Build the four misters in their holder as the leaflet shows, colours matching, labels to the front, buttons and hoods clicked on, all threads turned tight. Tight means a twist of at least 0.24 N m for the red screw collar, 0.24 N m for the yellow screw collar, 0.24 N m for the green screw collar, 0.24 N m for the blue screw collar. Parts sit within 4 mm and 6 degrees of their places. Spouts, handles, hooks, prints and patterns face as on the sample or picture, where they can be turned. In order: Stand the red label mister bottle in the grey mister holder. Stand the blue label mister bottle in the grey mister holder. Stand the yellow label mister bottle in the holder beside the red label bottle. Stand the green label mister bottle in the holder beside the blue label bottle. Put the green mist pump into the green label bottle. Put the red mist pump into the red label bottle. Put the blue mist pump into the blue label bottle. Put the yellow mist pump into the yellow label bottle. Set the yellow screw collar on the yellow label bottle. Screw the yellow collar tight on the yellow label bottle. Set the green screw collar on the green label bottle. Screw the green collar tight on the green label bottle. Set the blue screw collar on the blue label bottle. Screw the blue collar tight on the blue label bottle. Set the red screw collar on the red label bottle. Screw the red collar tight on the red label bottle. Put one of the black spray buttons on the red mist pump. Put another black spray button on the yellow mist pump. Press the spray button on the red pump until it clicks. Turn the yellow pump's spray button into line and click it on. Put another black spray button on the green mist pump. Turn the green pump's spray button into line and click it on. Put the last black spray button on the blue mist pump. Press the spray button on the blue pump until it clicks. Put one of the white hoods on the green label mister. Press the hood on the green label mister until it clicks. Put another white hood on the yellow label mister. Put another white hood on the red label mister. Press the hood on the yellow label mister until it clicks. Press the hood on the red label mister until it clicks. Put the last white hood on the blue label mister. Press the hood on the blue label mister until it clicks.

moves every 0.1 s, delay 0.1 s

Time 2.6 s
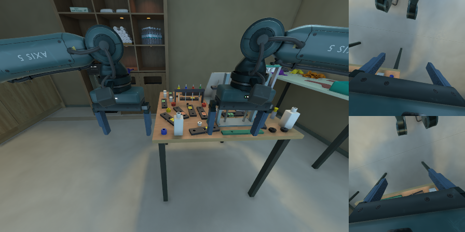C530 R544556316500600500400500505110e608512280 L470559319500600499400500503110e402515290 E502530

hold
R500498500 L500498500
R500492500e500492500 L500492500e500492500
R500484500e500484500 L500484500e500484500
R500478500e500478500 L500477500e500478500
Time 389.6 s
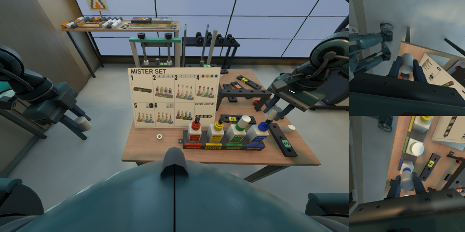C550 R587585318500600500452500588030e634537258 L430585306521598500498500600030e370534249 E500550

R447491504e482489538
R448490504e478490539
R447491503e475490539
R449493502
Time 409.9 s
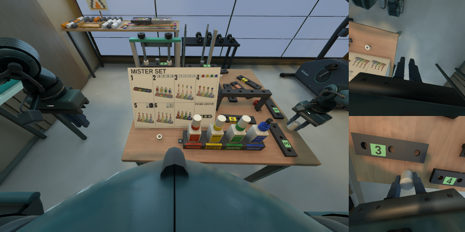C550 R653627335500600500468500595030e630548268 L429585307500600501400500502012e372536258 E500550

R473453492
R465458490
R459465488
R456471488499501500500
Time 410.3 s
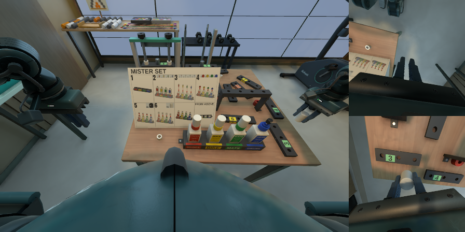C550 R642607332500600500468500595030e634541258 L429585307500600501400500502012e372536258 E500550

R453472487e503492489 Le501500500
R452472487
R452472486
R453474486
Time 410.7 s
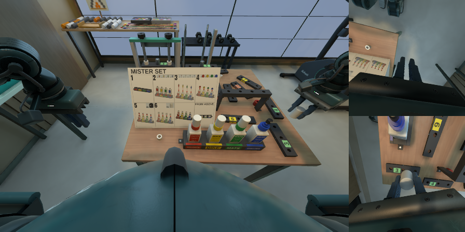C550 R623595327501600500469500595030e636538253 L429585307500600501400500502012e372536258 E500550

R453474487
R454476488
R462487489
R473500492
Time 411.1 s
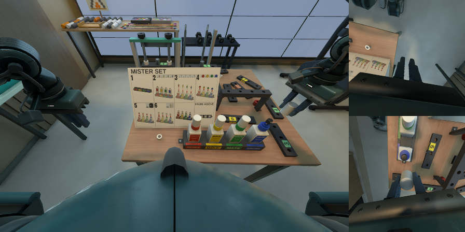C550 R604584322501600500469500595030e635537254 L429585307500600501400500502012e372536258 E500550

R485510496 L500500500
R494513499
R498509500
R500503500
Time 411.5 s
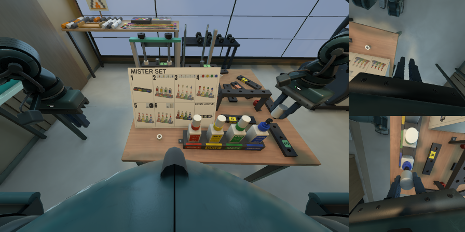C550 R596586319500600499469501595030e635537256 L429585307500600501400500502012e372536258 E500550

hold
hold
R500504500501500499500
R500510500501500498500
R499517500501500497500
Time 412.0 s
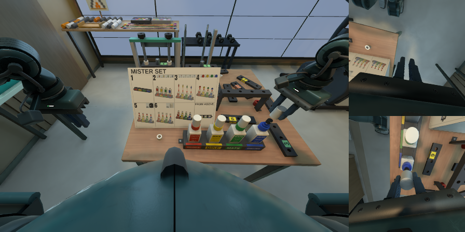C550 R596587319500600500469500595030e635537256 L429585307500600501400500502012e372536258 E500550

R499521500501500496500
R499519501501500497500
R499514501501500497500e499499502
R498509500502500496500
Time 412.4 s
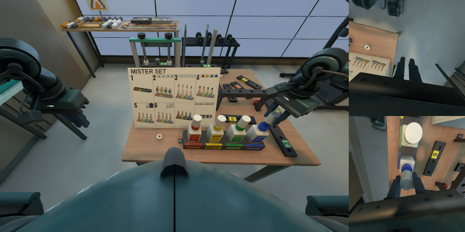C550 R596595319505600501469500595030e635538256 L429585307500600501400500502012e372536258 E500550

R497507499502497495500
R498507499499483497500
R499506500497468498500
R500504501496461498500
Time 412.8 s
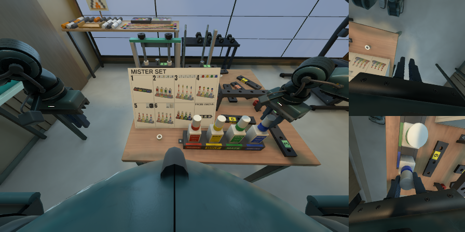C550 R595599319510599503459501591031e635539258 L429586307500600501400500502012e372536258 E500550

R501503500496459498500
R502502500496459499500
R502501500496458499500
R501501501495458498500
